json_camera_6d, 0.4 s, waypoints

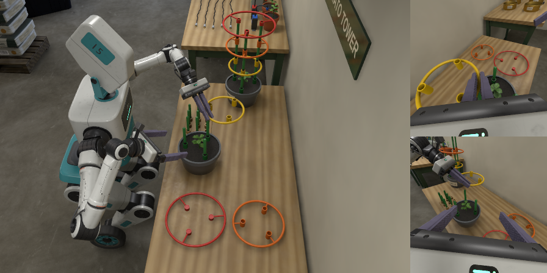R -124 29 1328, 66 -5 75, 62 60 -50, 128. L 18 -88 1511, 46 89 1, -82 43 -39, 11. Base. Camera 1333, -1 -68 -73
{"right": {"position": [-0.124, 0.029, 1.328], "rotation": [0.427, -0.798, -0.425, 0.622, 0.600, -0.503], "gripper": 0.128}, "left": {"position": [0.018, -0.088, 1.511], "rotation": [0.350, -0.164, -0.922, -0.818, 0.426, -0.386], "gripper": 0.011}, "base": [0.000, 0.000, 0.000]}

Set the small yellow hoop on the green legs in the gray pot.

{"right": {"position": [-0.124, 0.029, 1.327], "rotation": [0.427, -0.798, -0.425, 0.622, 0.600, -0.503], "gripper": 0.128}, "left": {"position": [-0.075, -0.039, 1.458], "rotation": [0.409, -0.201, -0.890, -0.745, 0.490, -0.453], "gripper": 0.000}, "base": [0.000, 0.000, 0.000]}
